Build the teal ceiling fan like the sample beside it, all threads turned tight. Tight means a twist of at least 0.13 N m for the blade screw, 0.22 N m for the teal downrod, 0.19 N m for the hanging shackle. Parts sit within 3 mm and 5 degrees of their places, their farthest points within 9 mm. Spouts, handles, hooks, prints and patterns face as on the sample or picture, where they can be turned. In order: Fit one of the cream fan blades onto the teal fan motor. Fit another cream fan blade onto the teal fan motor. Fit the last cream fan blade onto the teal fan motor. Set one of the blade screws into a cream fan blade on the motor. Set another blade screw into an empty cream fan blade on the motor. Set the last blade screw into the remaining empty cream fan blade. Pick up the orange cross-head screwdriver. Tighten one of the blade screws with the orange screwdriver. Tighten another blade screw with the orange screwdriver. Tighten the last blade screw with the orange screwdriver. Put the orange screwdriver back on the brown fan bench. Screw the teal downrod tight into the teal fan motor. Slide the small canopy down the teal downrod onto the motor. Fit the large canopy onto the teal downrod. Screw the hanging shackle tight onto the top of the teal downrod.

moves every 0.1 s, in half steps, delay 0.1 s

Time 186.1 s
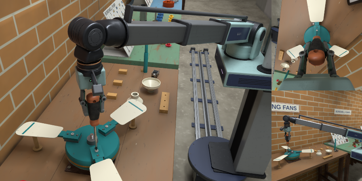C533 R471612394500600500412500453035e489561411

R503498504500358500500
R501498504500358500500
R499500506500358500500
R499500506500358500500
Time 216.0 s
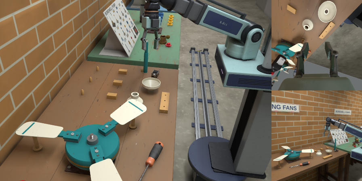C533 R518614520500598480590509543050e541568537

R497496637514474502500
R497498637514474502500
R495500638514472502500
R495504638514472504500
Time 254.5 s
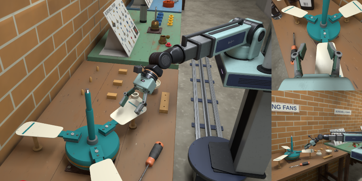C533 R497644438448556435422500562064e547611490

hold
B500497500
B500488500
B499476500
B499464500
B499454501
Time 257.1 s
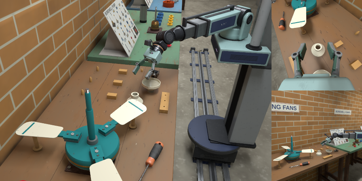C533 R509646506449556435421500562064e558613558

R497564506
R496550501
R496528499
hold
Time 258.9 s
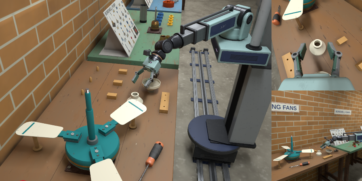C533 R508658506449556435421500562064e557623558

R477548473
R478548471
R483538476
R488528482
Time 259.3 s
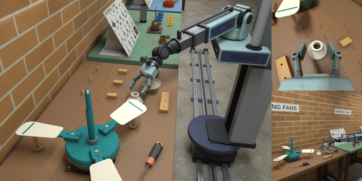C533 R504665501449556435421500562064e553629553

hold
hold
hold
R500500500
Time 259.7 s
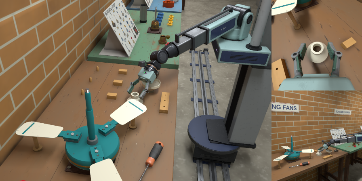C533 R502669499449556435421500562064e551633551

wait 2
R500500500500500500460
R500500500500500500460
R500500500500500500460
R500500500500500500460
R500500500500500500490
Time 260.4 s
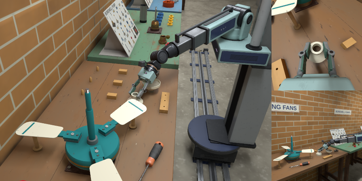C533 R502669499449556435421500562037e551632551

R500500500500500500490
R500500500500500500490
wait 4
R500490500
R500474500
R498444498
R499418496500498500500
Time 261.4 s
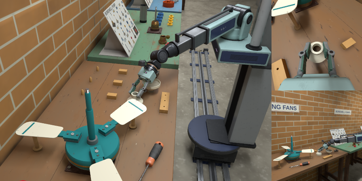C533 R502667499449556435421500562037e551631551

R495392491
R492374487500496500500
R485366478500494500500
R480364469500494500500
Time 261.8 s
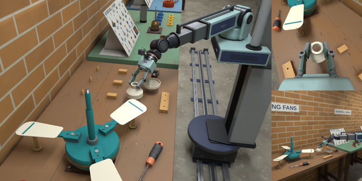C533 R502651498450556434421500561037e550617550

R475368458500494500500
R470370450500494502500
R465376441498494502500
R460380434498494502500
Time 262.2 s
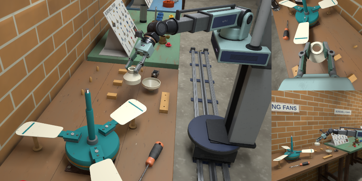C533 R498628492452557433419500558037e545598545

R455388426498494500500
R452394417500494500500
R449402411500494500500
R446408404
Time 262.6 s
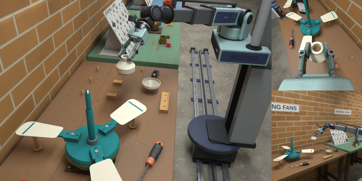C533 R491608480454556431417500555037e536581534

R445418398498494500500
R445426392
R444432388500494500500
R445438384500494502500
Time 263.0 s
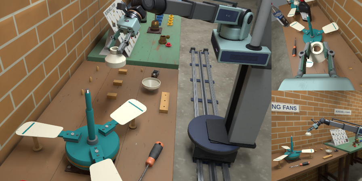C533 R481593462457556429415500553037e524567518

R445446380500494502500
R445454378500494500500
R448462374498494500500
R454470371
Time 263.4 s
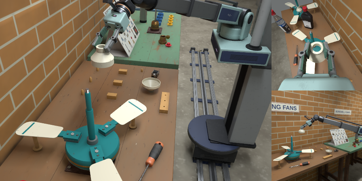C533 R472584442459556428413500550037e513558499

R462486372498496500500
R471502379500496500500
R486526405
R496546435500496502500
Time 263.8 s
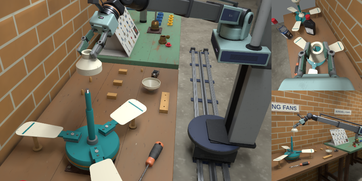C533 R465580420461556427412500547037e504555479

R502550468
R502542488
R502526498
hold
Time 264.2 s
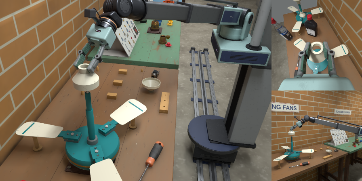C533 R464588412462556426411500546037e503561472

R500504500
hold
hold
R500508500
R500518502
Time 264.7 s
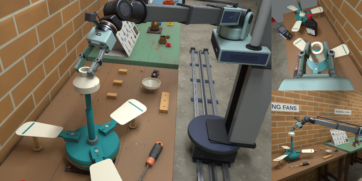C533 R464589412462556426411500546037e503563472

R500536502
R500550500
R500562500
R500568500
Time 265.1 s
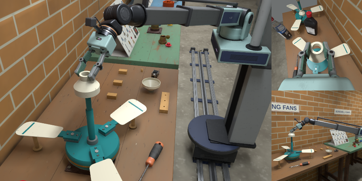C533 R464594412462556426411500546037e503567472

R500568500
R500564500
R500554500
R500538500
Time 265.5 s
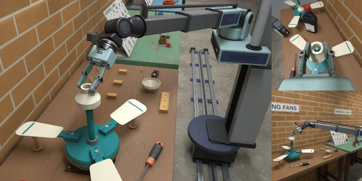C533 R464606412462555426411500546037e503578472

R500522500
hold
R500504500
hold
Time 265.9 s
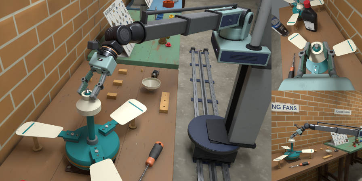C533 R464611412462556426411500546037e503582472

hold
R500502500
R500506500
R500508500
R500508500
hold
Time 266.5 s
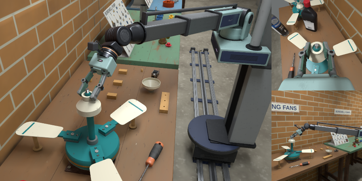C533 R464612412462556426411500546037e503583472

hold
hold
R500512500
R500526500
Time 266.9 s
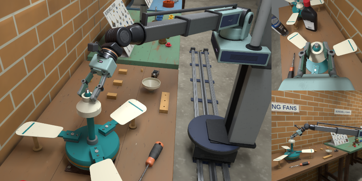C533 R464612412462556426411500546037e503584472

R500550500
R500568500
R502582500
R500590500
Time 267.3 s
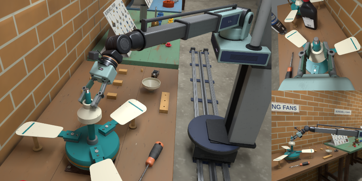C533 R464621412462556426411500546037e503590472

R500590500
R500598500500500498500
R500596500
R500586500
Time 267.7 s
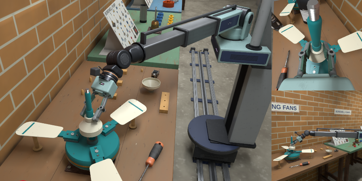C533 R464635412462555426411500546037e503603472

R500570500
R500554500
R500538500
R500526500
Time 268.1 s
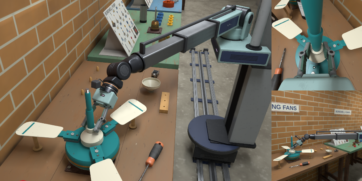C533 R464646412462555426411500546037e503614473

R500518500
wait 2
R500504500
R500500500
hold
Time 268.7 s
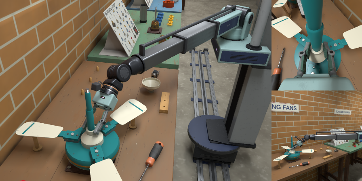C533 R464648412462555426411500546037e503616472

R500498500
hold
hold
R500498500500500500521
hold
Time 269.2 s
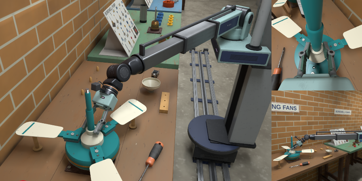C533 R464648412462556426411500546037e503615472

hold
hold
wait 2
R505492507
R508482515
